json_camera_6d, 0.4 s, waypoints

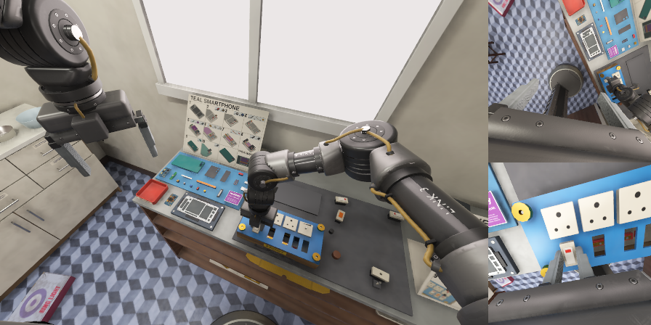R 48 226 699, 0 69 72, 92 28 -27, 24. L -239 -7 377, 0 69 72, 90 -31 29, 110. Base. Camera 1535, 0 -69 -73
{"right": {"position": [0.048, 0.226, 0.699], "rotation": [0.389, -0.668, 0.634, 0.921, 0.280, -0.271], "gripper": 0.024}, "left": {"position": [-0.239, -0.007, 0.377], "rotation": [-0.426, -0.654, 0.625, 0.905, -0.308, 0.293], "gripper": 0.110}, "base": [0.000, 0.000, 0.000]}

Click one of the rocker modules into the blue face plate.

{"right": {"position": [0.048, 0.226, 0.699], "rotation": [0.389, -0.668, 0.635, 0.921, 0.278, -0.272], "gripper": 0.039}, "left": {"position": [-0.238, -0.006, 0.376], "rotation": [-0.424, -0.656, 0.624, 0.906, -0.305, 0.294], "gripper": 0.110}, "base": [0.000, 0.000, 0.000]}
